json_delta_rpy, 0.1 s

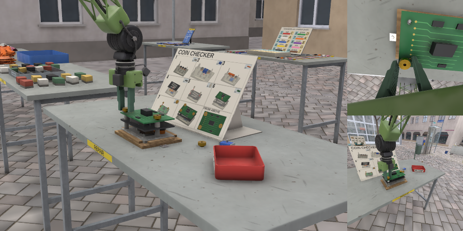R 829 154 931, 0 0 -100, 36 -93 0, 32. Base. Camera 264 -1069 1245, 51 83 -24, 85 -52 0

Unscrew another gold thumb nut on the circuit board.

{"arm": {"rotation": {"roll": 0.0, "pitch": 0.0, "yaw": 0.6}}}
